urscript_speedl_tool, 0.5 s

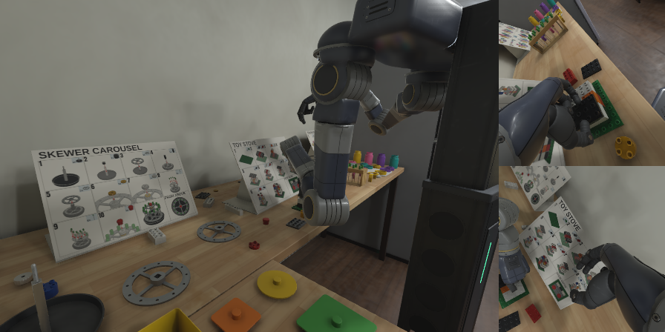R 265 19 1038, 0 100 0, -98 0 18, 38, tips 15 20 125, 24 73 126, 6 73 126, -10 40 66, -22 39 59. L 242 314 904, 1 100 0, -68 1 -73, 20, tips 16 -23 107, 17 -70 107, 7 -45 65, -10 -42 57, -22 -41 52. Base. Camera 373, 1 21 98, 100 -2 0

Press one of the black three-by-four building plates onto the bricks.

speedl(in_tool([0.000, 0.000, 0.000, 0.00, 0.00, 0.00]), a=5) # right
rq_move(154) # right
set_thumb([0.000, 0.000, 0.000]) # right
set_index([0.000, 0.000, 0.000]) # right
set_middle([0.000, 0.000, 0.000]) # right
set_ring([0.000, 0.000, 0.000]) # right
set_little([0.000, 0.000, 0.000]) # right
speedl(in_tool([-0.001, -0.006, 0.007, -0.04, 0.01, 0.03]), a=5) # left
rq_move(212) # left
set_thumb([0.000, 0.000, 0.000]) # left
set_index([0.000, 0.000, 0.000]) # left
set_middle([0.000, 0.000, 0.000]) # left
set_ring([0.000, 0.000, 0.000]) # left
set_little([0.000, 0.000, 0.000]) # left
set_base([0.000, 0.000, 0.000])
